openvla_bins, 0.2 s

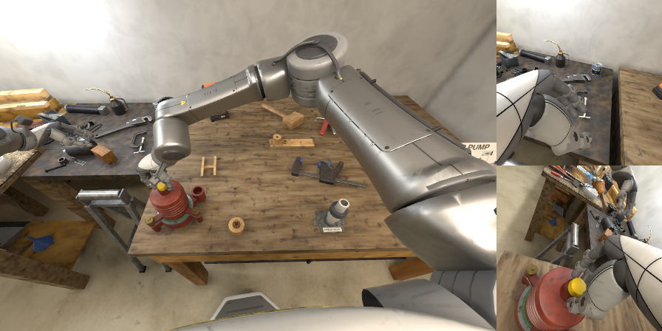R -275 64 578, 2 65 76, -94 -24 23, 31, tips 15 27 135, 26 74 136, 7 74 135, -11 43 71. L -593 -93 668, 54 24 81, 54 64 -55, 31, tips 15 -27 134, 25 -74 135, 7 -74 135, -11 -44 71. Base. Camera 688, 0 -65 -76

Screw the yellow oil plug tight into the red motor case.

128 127 128 129 122 122 77 128 128 128 128 128 128 128 128 128 128 128 128 128 128 128 128 128 128 77 128 128 128 128 128 128 128 128 128 128 128 128 128 128 128
